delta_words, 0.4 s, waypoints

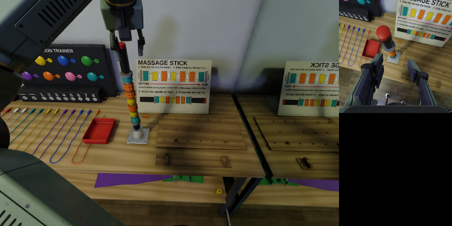R -117 174 468, -12 88 46, 98 2 20, 51. Base. Head 11 42. Camera 625, 0 67 75, 100 0 0

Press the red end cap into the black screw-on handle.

R right 38 down 18 near 16 tipaway 4 E500500
